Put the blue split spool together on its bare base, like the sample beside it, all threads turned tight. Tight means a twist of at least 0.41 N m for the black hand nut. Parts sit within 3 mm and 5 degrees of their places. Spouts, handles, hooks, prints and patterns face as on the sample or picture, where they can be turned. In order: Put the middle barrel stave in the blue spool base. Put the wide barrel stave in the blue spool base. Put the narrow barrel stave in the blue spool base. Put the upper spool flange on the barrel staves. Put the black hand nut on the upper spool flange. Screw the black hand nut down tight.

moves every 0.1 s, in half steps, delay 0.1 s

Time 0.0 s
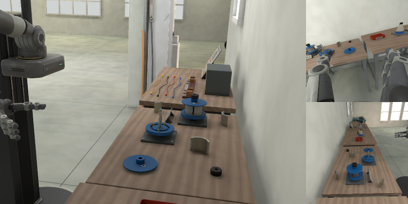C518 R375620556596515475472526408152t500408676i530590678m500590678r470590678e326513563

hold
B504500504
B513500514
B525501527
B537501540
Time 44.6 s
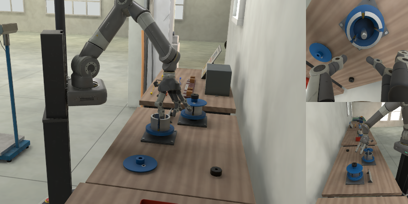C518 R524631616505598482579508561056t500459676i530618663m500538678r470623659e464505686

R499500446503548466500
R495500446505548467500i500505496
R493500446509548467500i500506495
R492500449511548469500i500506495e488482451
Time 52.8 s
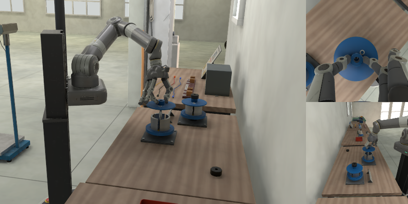C518 R515619634517591463413496451030t500471675i530602674m500525678r470602674e446539738

hold
R500500500
R500502500
R500504500
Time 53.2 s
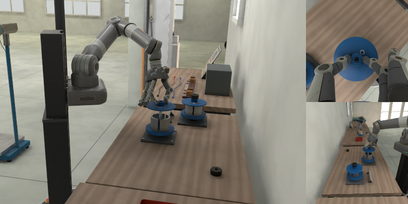C518 R514620633517592464413496451030t500471675i530602674m500525678r470602674e446539738

R500506502500502502500
R502506502
R502508500
R500508498
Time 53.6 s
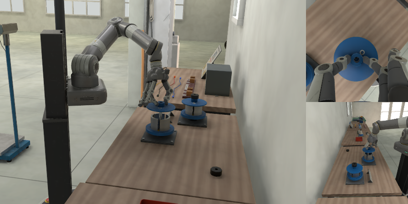C518 R515621634516592464412496452030t500471675i530602674m500525678r470602674e447540738

R498508500
R498508500
R500510500
R500510500
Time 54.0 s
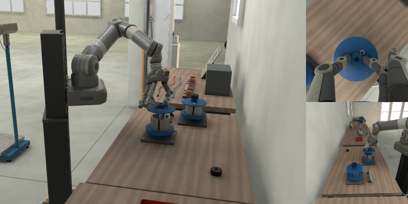C518 R515624634516592464413496452030t500471675i530602674m500525678r470602674e448540738

R500510500
R500508500
R500508500
R500508500
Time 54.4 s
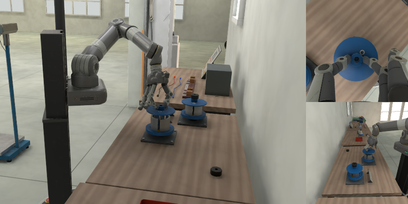C518 R515626634515592464412496452030t500471675i530602674m500525678r470602674e449541738

R500508500
R500510500
R500510500
R500508500
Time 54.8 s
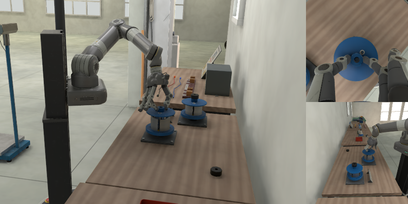C518 R515628634515592464412496452030t500471675i530602674m500525678r470602674e450542738

R500508500
R500510500
R500510500
R500508500
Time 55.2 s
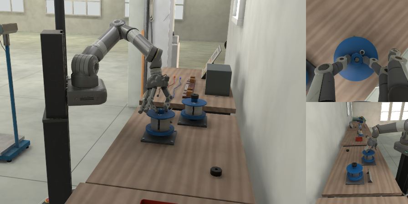C518 R515631634515592464413496452030t500471675i530602674m500525678r470602674e451543738

R498508500
R498508500
R500510500
R500510500
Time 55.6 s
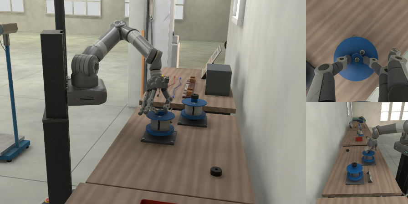C518 R515633634516592464413496452030t500471675i530602674m500525678r470602674e451544738

hold
R500500500500500500500
hold
R500500500
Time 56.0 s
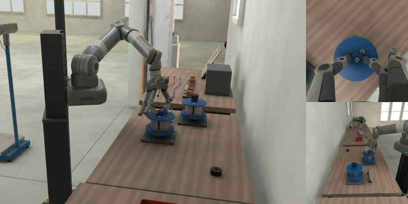C518 R515633634516592464413496452030t500471675i530602674m500525678r470602674e451544738

hold
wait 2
Rt500518494i500506497m500474490r500506497
Rt500507498i500502499m500488497r500502499
Rt500499500i500499500m500501500r500499500
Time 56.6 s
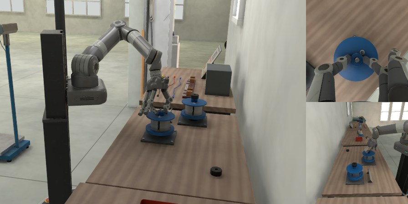C518 R515633634516592464412496452030t500471675i530603674m500525678r470603674e451544739

R500498500t500498500m500502500
Rt500497500i500498501m500502500r500498501
R500500500t500496500i500497502m500503500r500497502
Rt500492500i500507496m500509500r500507496
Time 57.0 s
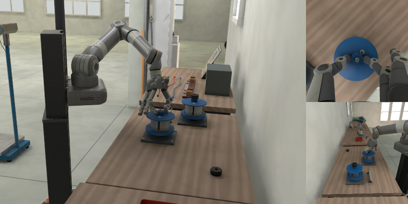C518 R515633634516592464412496452036t500469676i530602674m500528678r470602674e451544739

Rt500494500i500515490m500508500r500515490
Ri500516489m500505500r500516489
Ri500509493r500509494
Ri500507494r500507494
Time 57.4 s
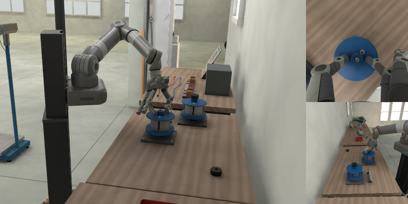C518 R515633634516592464412496452050t500462676i530614666m500536678r470614666e451544739

Ri500508493r500507494
R500498500r500508493
R500494500i500505496
R500490500
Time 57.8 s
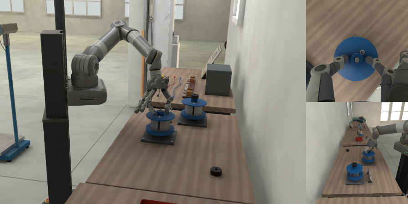C518 R515633634516592464412496452051t500462676i530622659m500536678r470622659e451544739

R500484500
R500476500
R500470500
R502468498t500498500m500503500
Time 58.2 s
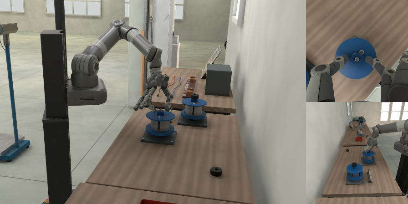C518 R515629634516592464412496452051t500462676i530625657m500536678r470625657e450543738

R518478470502492498500t500493500m500507500
R539494434505482494500
R553506411505476494500
R556510407505474492500
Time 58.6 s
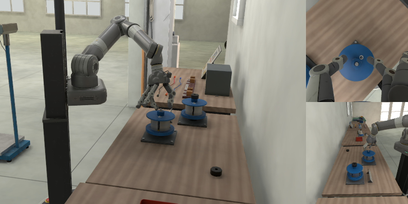C518 R519625627520592467416499446060t500457676i530625657m500541678r470625657e455534731

R554510409503474492500
R553510409501476492500e574472397
R553512411501478494500e572492404
R555514413499478494500e566494398
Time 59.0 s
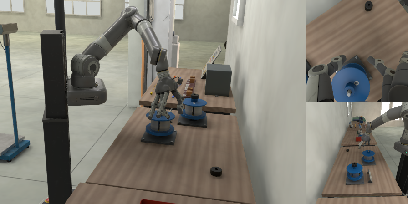C518 R531627607530592475428505431064t500455676i530625657m500542678r470625657e473523706

R557516411499476494500e559500395
R556520407498476496500
R558522405498476498500
R560524405498476500500
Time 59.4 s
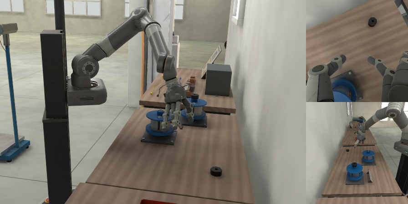C518 R544631587537591480442506419064t500455676i530625657m500542678r470625657e487524683

R560530405496476500500
R560534407494476503500e546558406
R558538409494478504500e542568408
R557546411494478504500e536572407
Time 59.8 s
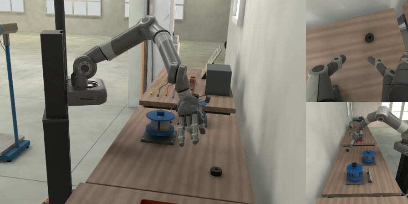C518 R557637566538591485458503409064t500455676i530625657m500542678r470625657e498534660

R551552417494480504500e529576411
R544556430494484504500
R534552451496488502500
R520542470498494500500
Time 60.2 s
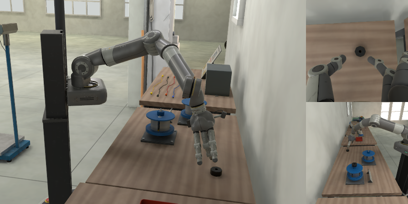C518 R568648547535593488472498404064t500455676i530625657m500542678r470625657e504551641

R509528485
hold
R502502502
hold
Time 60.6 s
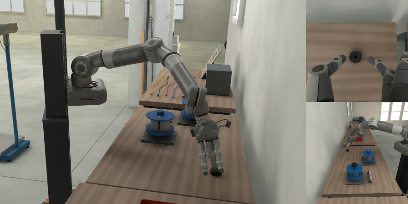C518 R571654543535593488475497403064t500455676i530625657m500542678r470625657e505557635

hold
R500502500500506500500
R500500502500514500500
R502500504500526500500
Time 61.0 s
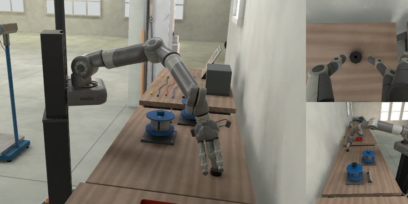C518 R571654543535593487473497404064t500455676i530625657m500542678r470625657e505557635

R502502504500534500500
R504508504500540500500
R504512504498540500500
R502526502498526500500
